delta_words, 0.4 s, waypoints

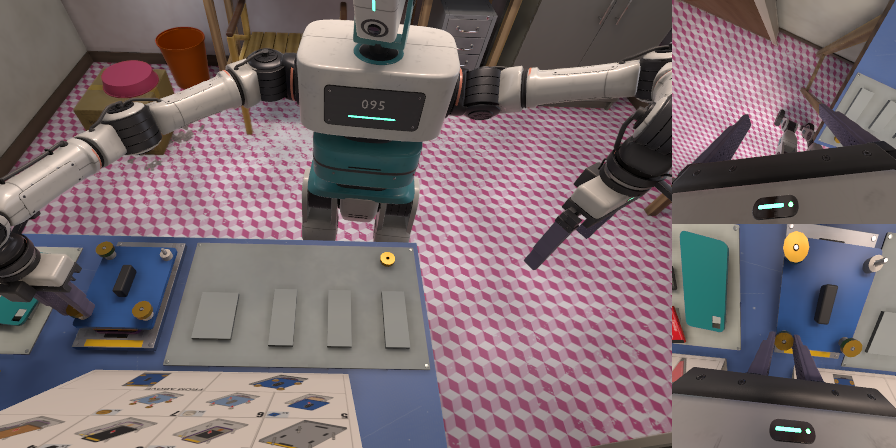R -481 672 290, 0 100 0, 100 0 -4, 32. L 416 527 357, 0 100 0, -87 0 -49, 128. Base. Camera 743, 2 80 60, 100 -3 0

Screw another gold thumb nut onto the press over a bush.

R right 0 tipaway 0 open 15 L right 0
